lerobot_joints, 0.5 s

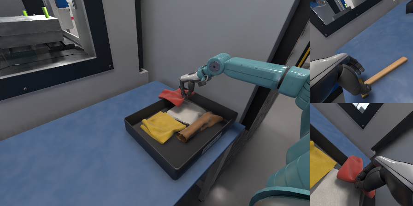R joints 111 90 -102 91 88 -45 3, 530 -554 96, 9 0 -100, 100 -2 9, 0, tips 13 34 125, 21 47 125, 7 49 125. L joints 81 98 -80 136 74 -45 38, 405 325 63, -9 -20 -98, -98 17 5, 42, tips 15 -18 124, 21 -75 126, 4 -75 125. Torso joints 201. Base. Head -41 36. Camera 180 -58 470, 61 -54 -58, -66 -75 0
{"right_j1.pos": 111.4, "right_j2.pos": 90.0, "right_j3.pos": -101.6, "right_j4.pos": 90.8, "right_j5.pos": 87.9, "right_j6.pos": -44.7, "right_j7.pos": 3.1, "right_grip.pos": 0, "right_thumb_x.pos": 12.7, "right_thumb_y.pos": 34.4, "right_thumb_z.pos": 125.3, "right_index_x.pos": 21.0, "right_index_y.pos": 47.5, "right_index_z.pos": 124.7, "right_middle_x.pos": 6.6, "right_middle_y.pos": 49.0, "right_middle_z.pos": 124.7, "left_j1.pos": 81.1, "left_j2.pos": 98.0, "left_j3.pos": -79.7, "left_j4.pos": 135.7, "left_j5.pos": 73.6, "left_j6.pos": -45.2, "left_j7.pos": 38.1, "left_grip.pos": 44, "left_thumb_x.pos": 15.2, "left_thumb_y.pos": -18.3, "left_thumb_z.pos": 124.2, "left_index_x.pos": 21.1, "left_index_y.pos": -75.3, "left_index_z.pos": 125.7, "left_middle_x.pos": 4.1, "left_middle_y.pos": -75.5, "left_middle_z.pos": 125.1, "t1.pos": 200.9, "forward.pos": 0.0, "left.pos": 0.0, "turn_left.pos": 0.0, "pan.pos": -41.3, "tilt.pos": 35.6}

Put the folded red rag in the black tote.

{"right_j1.pos": 111.0, "right_j2.pos": 90.7, "right_j3.pos": -101.7, "right_j4.pos": 91.2, "right_j5.pos": 89.1, "right_j6.pos": -44.2, "right_j7.pos": 1.1, "right_grip.pos": 0, "right_thumb_x.pos": 19.0, "right_thumb_y.pos": 69.4, "right_thumb_z.pos": 109.4, "right_index_x.pos": 18.1, "right_index_y.pos": 29.1, "right_index_z.pos": 115.6, "right_middle_x.pos": 5.1, "right_middle_y.pos": 39.3, "right_middle_z.pos": 119.4, "left_j1.pos": 81.1, "left_j2.pos": 98.0, "left_j3.pos": -79.7, "left_j4.pos": 135.7, "left_j5.pos": 73.6, "left_j6.pos": -45.3, "left_j7.pos": 38.2, "left_grip.pos": 44, "left_thumb_x.pos": 15.3, "left_thumb_y.pos": -18.0, "left_thumb_z.pos": 124.2, "left_index_x.pos": 21.0, "left_index_y.pos": -75.4, "left_index_z.pos": 125.7, "left_middle_x.pos": 4.1, "left_middle_y.pos": -75.5, "left_middle_z.pos": 125.1, "t1.pos": 200.9, "forward.pos": 0.0, "left.pos": 0.2, "turn_left.pos": 0.0, "pan.pos": -41.2, "tilt.pos": 35.6}
